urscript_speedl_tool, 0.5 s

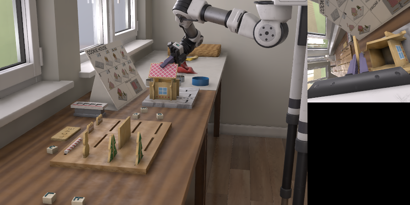R 44 339 1905, -70 52 -48, 14 76 63, 7. Base. Camera 511, 0 26 97, 100 0 0

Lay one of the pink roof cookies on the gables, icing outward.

speedl(in_tool([-0.004, 0.017, 0.004, 0.00, 0.01, 0.00]), a=5)
rq_move(237)
set_base([0.000, 0.000, 0.000])
